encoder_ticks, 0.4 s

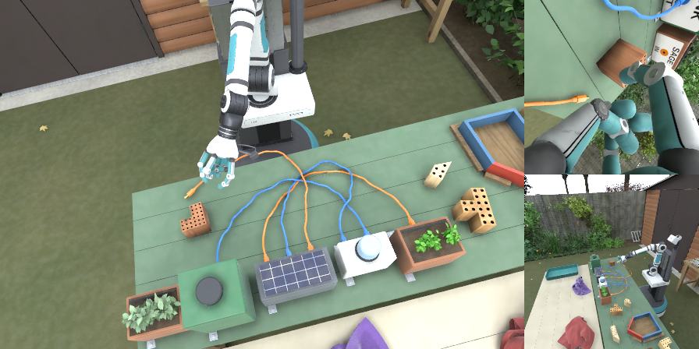R joints 17 -16 130 -39 22 85, 526 -208 102, 62 -44 -65, 8 -79 61, 41, tips 0 30 95, 27 -9 147, 16 22 108, -17 22 147, 16 4 113. Torso joints 428. Base. Camera 1044 -46 1028, -48 -1 -88, 16 98 -10
2245,1866,3528,1603,2302,3020,41,0,30,95,27,-9,147,16,22,108,-17,22,147,16,4,113,428,0,0,2048

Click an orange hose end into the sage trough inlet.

2337,1891,3539,1483,2314,3174,39,0,28,100,26,-9,147,16,22,109,-17,22,147,19,6,107,428,0,0,2048
